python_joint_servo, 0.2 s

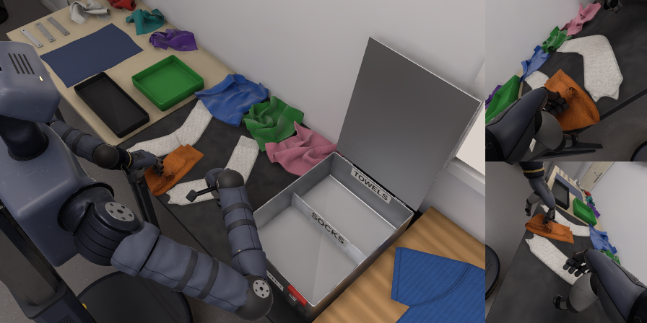R joints 43 52 -66 117 66 -53 -11, 422 -112 904, 1 0 -100, 36 93 0, 53, tips 15 13 124, 21 81 125, 4 81 125, -12 81 122, -27 82 109. L joints 14 45 -68 131 -7 -81 74, 338 133 826, 1 0 -100, -100 2 -1, 49, tips 15 -14 124, 21 -79 125, 4 -79 125, -12 -80 122, -27 -82 109. Torso joints 763. Base. Camera -26 -738 2062, 41 46 -79, 73 -68 -1
right.servo_j([0.758, 0.904, -1.148, 2.050, 1.153, -0.929, -0.200])
right.gripper.move(0.053)
right.move_thumb(0.015, 0.013, 0.124)
right.move_index(0.021, 0.081, 0.125)
right.move_middle(0.004, 0.081, 0.125)
right.move_ring(-0.012, 0.081, 0.122)
right.move_little(-0.027, 0.082, 0.109)
left.servo_j([0.238, 0.785, -1.182, 2.289, -0.127, -1.421, 1.299])
left.gripper.move(0.049)
left.move_thumb(0.015, -0.014, 0.124)
left.move_index(0.021, -0.079, 0.125)
left.move_middle(0.004, -0.079, 0.125)
left.move_ring(-0.012, -0.080, 0.122)
left.move_little(-0.027, -0.082, 0.109)
torso.move(0.763)
base.move(0.000, 0.000, 0.000)

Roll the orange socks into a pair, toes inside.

right.servo_j([0.759, 0.903, -1.147, 2.048, 1.155, -0.930, -0.202])
right.move_middle(0.004, 0.080, 0.125)
right.move_ring(-0.012, 0.081, 0.121)
left.servo_j([0.248, 0.778, -1.176, 2.274, -0.109, -1.416, 1.291])
left.gripper.move(0.050)
left.move_thumb(0.015, -0.014, 0.125)
